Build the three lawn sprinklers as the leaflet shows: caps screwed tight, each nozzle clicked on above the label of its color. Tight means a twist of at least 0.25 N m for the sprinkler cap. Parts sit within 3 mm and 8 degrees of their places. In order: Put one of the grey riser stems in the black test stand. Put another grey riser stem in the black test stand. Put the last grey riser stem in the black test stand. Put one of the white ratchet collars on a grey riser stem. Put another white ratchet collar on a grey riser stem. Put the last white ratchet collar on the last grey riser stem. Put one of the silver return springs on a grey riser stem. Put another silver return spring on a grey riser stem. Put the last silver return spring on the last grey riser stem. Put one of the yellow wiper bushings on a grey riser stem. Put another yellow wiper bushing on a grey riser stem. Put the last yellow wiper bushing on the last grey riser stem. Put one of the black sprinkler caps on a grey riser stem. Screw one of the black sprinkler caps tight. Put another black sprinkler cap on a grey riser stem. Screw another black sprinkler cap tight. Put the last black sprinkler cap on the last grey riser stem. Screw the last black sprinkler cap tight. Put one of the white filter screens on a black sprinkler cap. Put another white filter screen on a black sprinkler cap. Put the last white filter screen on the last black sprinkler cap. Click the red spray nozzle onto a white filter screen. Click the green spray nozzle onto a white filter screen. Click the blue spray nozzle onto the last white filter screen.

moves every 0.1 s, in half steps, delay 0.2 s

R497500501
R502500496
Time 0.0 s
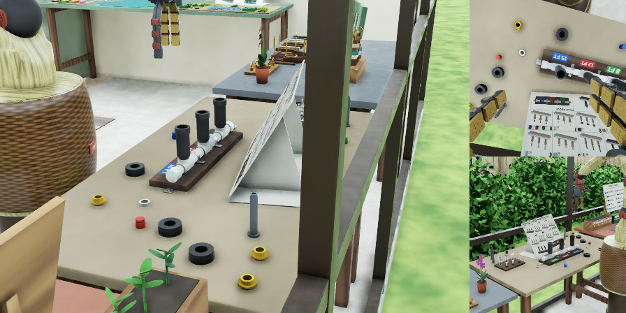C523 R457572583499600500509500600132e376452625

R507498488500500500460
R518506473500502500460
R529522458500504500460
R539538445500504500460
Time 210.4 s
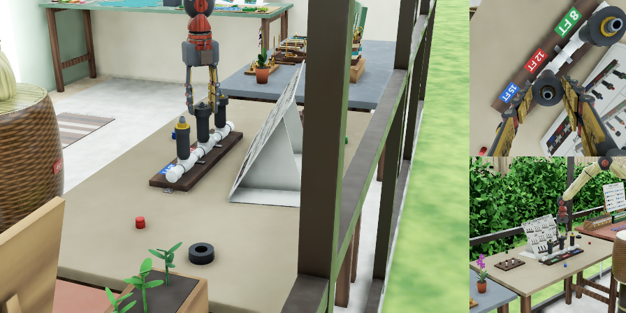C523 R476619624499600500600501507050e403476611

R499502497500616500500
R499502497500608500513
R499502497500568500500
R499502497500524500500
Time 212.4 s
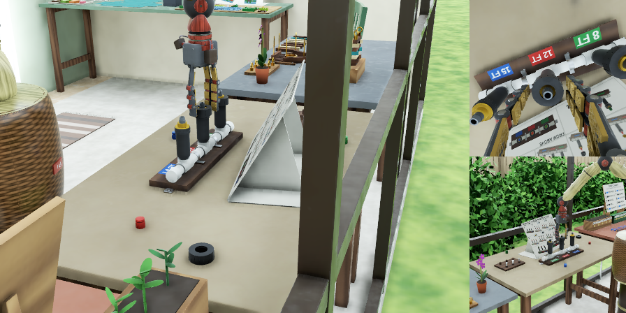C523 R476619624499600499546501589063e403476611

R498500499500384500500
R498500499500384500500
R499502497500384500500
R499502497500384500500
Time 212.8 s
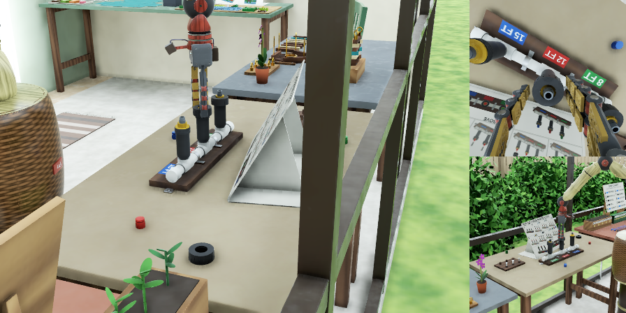C523 R476619624499600500461500592063e403476611

R496500498500386500500
R496500498500386500500
R498500499500384500500
R498500499500384500500
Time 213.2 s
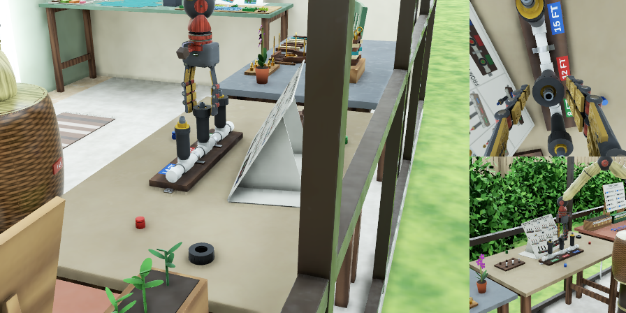C523 R476619624499600500402499520063e403476611

R498500499500384500500
R498500499500392500479
R499500497501432498500
R499502497501476498500
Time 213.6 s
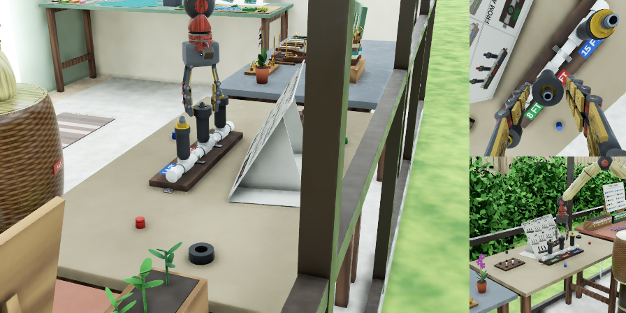C523 R476619624499600499420499440063e403477612

R496502498
R496500498500500500500
hold
hold
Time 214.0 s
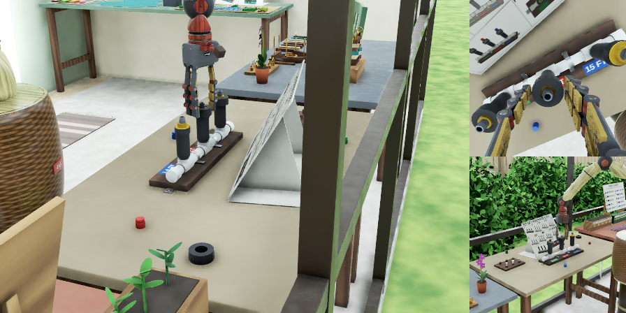C523 R476619624499600500427499431051e403476611

hold
hold
hold
R498500499500500500490
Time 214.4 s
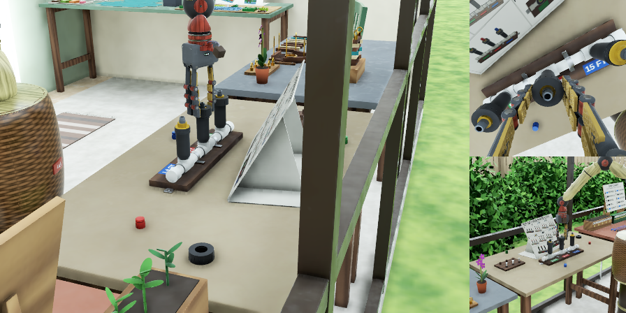C523 R476619624499600499427499431050e403476611

hold
hold
hold
hold
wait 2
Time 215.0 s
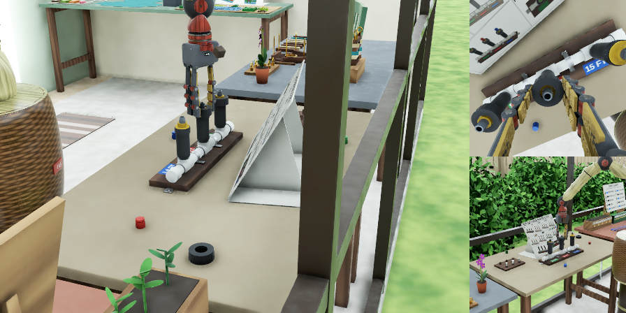C523 R476619624499600499427499431050e403476612

R499500497500548500500
R499500497500596500500
R499500497500616500500
R499500497500616500500
R499500497500616500500
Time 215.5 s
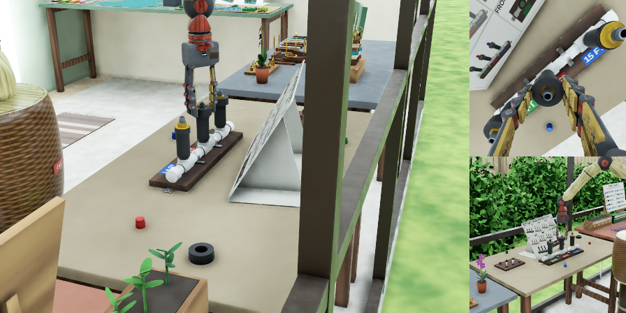C523 R476619624499600499405499470050e403477612

R499500497500616500500
R499500497500616500500
R499500497500616500500
R499500497501616498500
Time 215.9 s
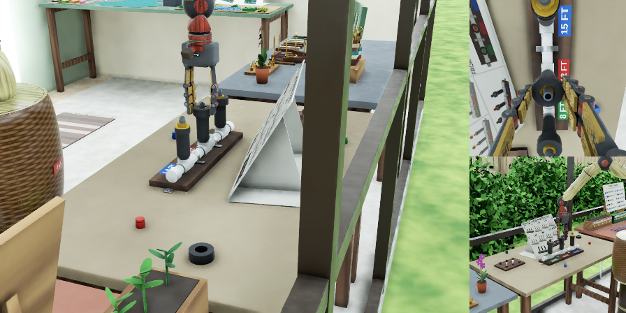C523 R476620624499600499416500554050e403477612

R499500497501616498500
R499500497500616500500
R499500497500616500500
R499500497501616498500
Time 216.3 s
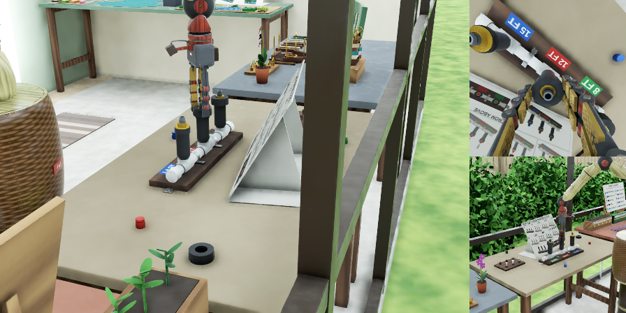C523 R476620624499600499498501600050e403477612

R499500497501618498500
R499500497501618498500
R499500497501616498500
R499500497501616498500
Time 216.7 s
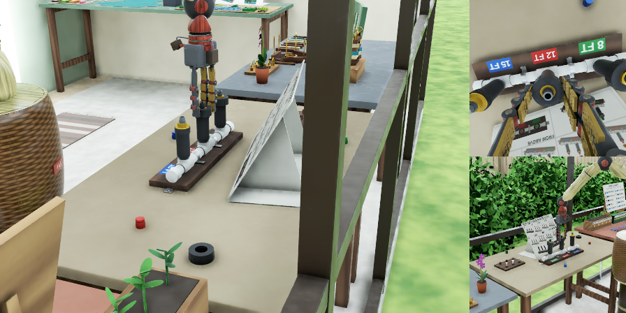C523 R476620624499600500568501574050e403477612

R497500497501616498500
R497500497500616500500
R497500497498616499500
R497500497498616499500
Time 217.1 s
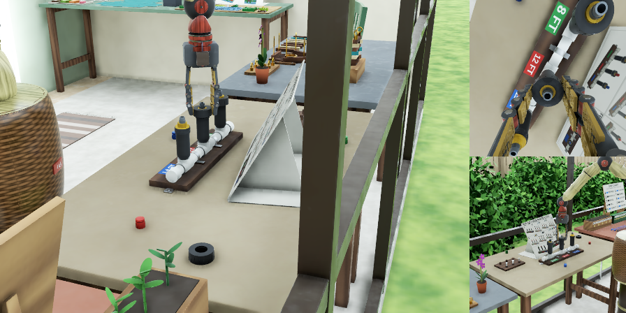C523 R476620624499600500599501485050e403477611

R497500497498608499513
R497500497498568499500
hold
R497500497498504499500
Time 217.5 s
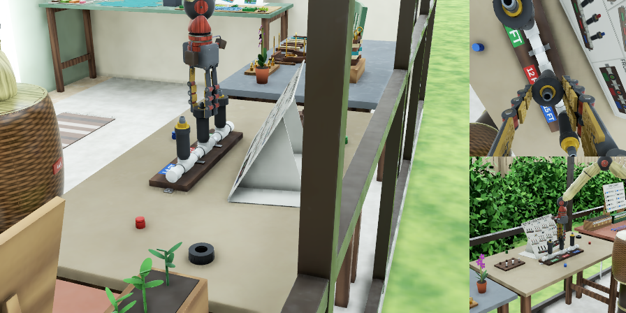C523 R476620624499600500566501425050e403477611

hold
hold
R498502499500490500500
R498500499500450500500
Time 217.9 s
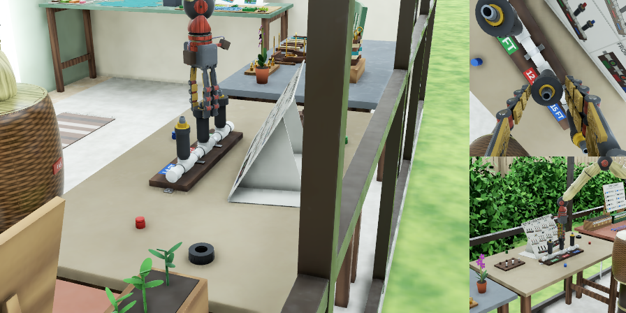C523 R476620624499600499563500422063e403477611

R498500499500408500500
R496500498500388500500
R496500498500384500500
R499500497500384500500
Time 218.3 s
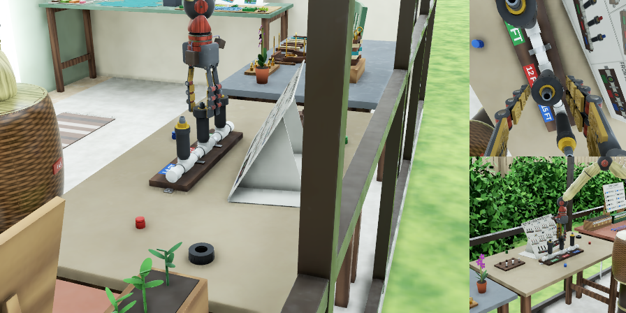C523 R476620624499600499591500458063e403477612

R499500497500384500500
R499500497500384500500
R496500498500384500500
R496500498500384500500
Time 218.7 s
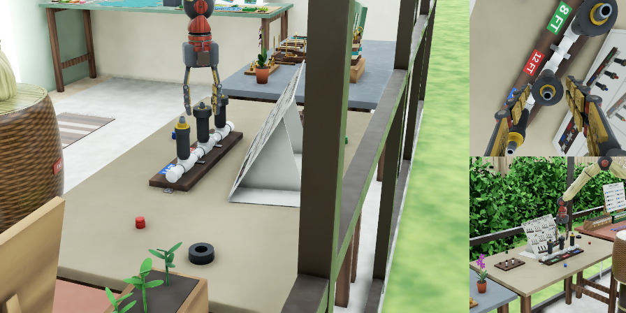C523 R476620624499600499590501543063e403477612

R498502499500384500500
R499500497500384500500
R499500497500384500500
R499500497500384500500
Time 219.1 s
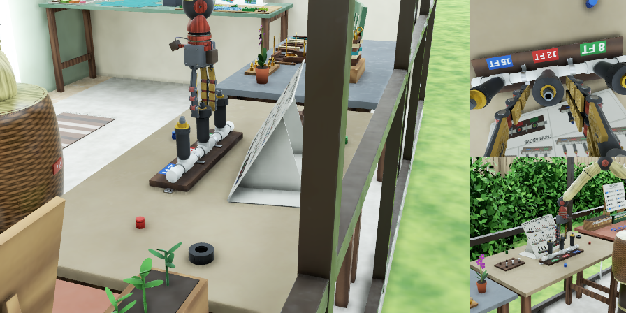C523 R476620624500600499525501597063e403477612

R498502499500384500500
R498500499500384500500
R498500499500384500500
R498500499500386500500
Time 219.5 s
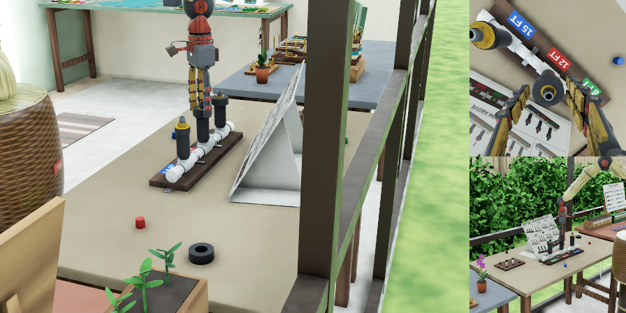C523 R476620624499600500434500575063e403477611

R496502498500386500500
R497500497500384500500
R497500497500384500500
R498500499501384498500
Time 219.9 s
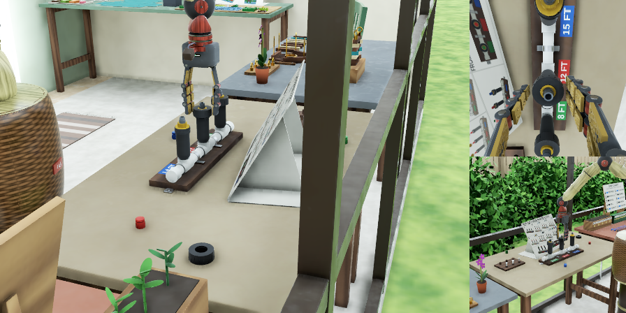C523 R476620624499600500400499498063e403477611

R498502499501392498479
R498500499500432500500
R498500499500476500500
hold
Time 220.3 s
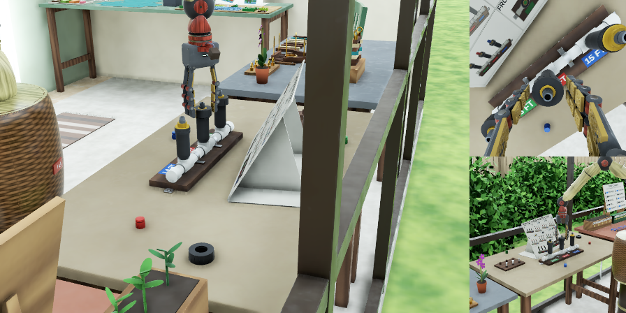C523 R476620624499600500424499434063e403477611

hold
hold
hold
hold
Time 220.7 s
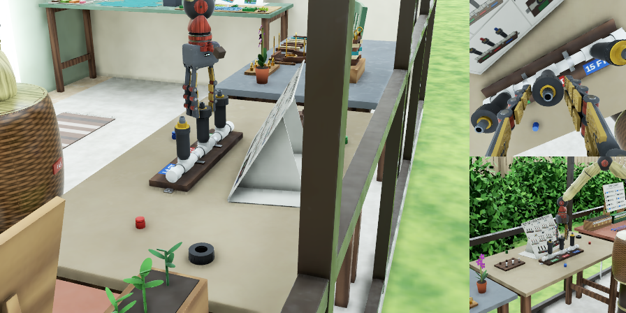C523 R476620624499600500427499431051e403477612

hold
hold
R499500497500500500490
hold
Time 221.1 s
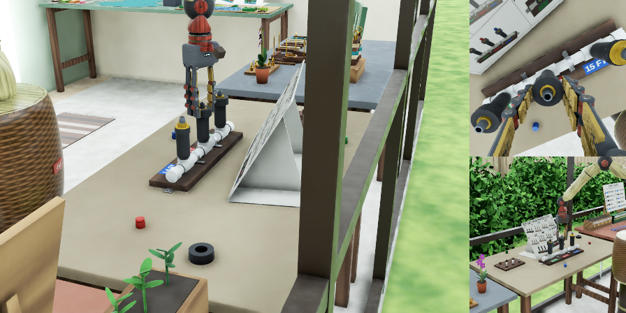C523 R476620624499600500427499431049e403477612

hold
hold
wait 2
R499502497500548500500
R499502497500596500500
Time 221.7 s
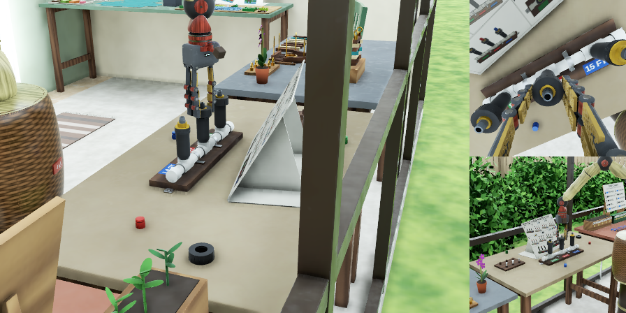C523 R476620624499600500427499431049e403477611

R499502497500616500500
R499502497500618500500
R499502497500618500500
R499502497500616500500
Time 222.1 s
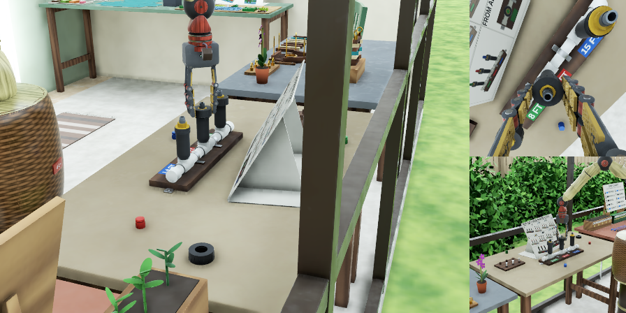C523 R476620624499600500400499502049e403477611

R499502497500616500500
R499502497500618500500
R499502497500618500500
R499502497500618500500
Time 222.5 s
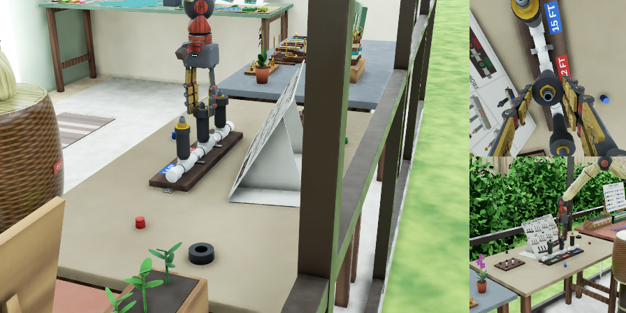C523 R476620624499600500437500578049e403477611

R499502497500618500500
R499502497500618500500
R499502497500618500500
R499502497500618500500
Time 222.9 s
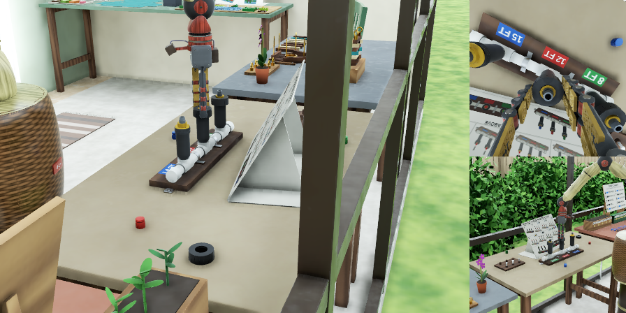C523 R476620624499600500519500598049e403477612

R499502497500618500500
R497502497500616500500
R497502497500616500500
R497502497500618500500
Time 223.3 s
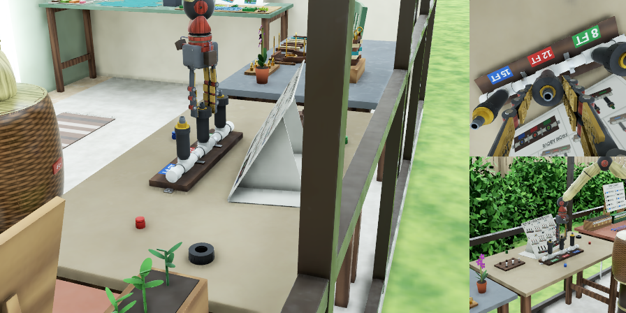C523 R476620624499600500587501549049e403477612

R497502497500618500500
R497502497500618500500
R499502497500618500500
R499502497500610500514
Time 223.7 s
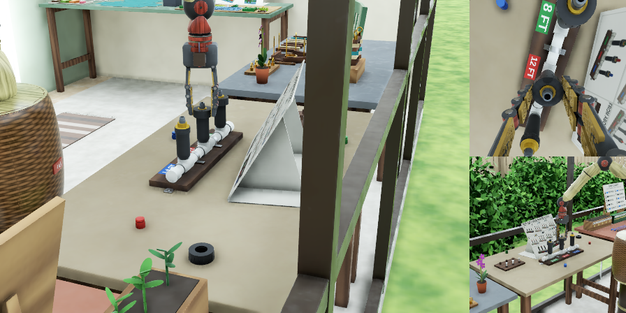C523 R476620624499600500594501465049e403477612

R499502497500568500500
R499502497500526500500
hold
R496500498
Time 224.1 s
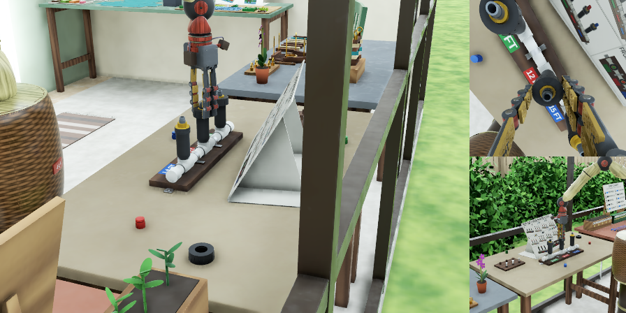C523 R476621624499600500563500422055e404477612

hold
R496500498500492500500
R496500498500450500500
R498500499500408500500
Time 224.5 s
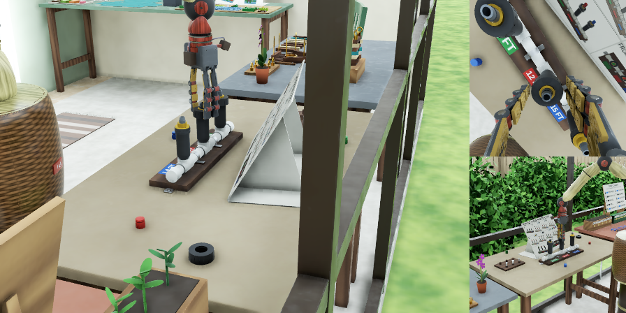C523 R476620624499600500563500423063e404477612

R498500499500388500500
R499500497500384500500
R497500497500384500500
R496500498500384500500
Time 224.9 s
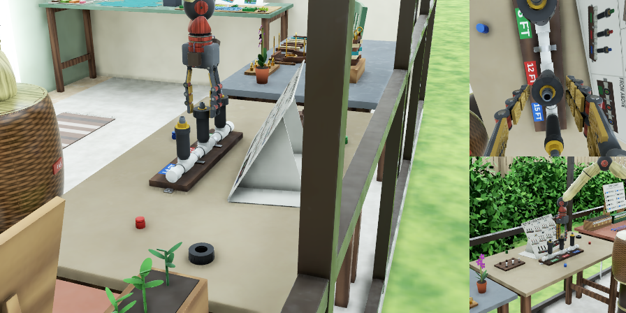C523 R476620624499600499599501490063e404477612

R496502498500384500500
R499502497500384500500
R499500497500384500500
R499500497500384500500
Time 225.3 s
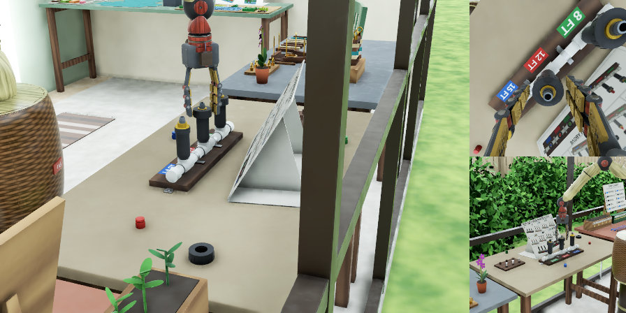C523 R476620624499600499579501561063e403477612

R498500499500384500500
R498500499500384500500
R498500499500384500500
R499500497500384500500
